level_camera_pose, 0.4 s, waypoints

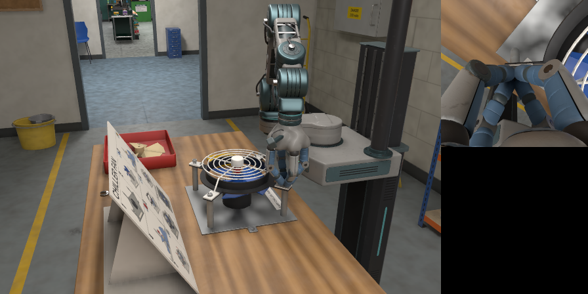R 173 477 930, 0 100 0, -18 0 98, 5, tips 0 -12 158, 13 0 158, 0 12 158, -12 0 157. Base. Camera 597, 0 38 92, 100 1 0
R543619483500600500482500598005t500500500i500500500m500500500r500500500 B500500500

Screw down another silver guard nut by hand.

R543619483500600500472500596001t500501499i495500498m500497499r503500499
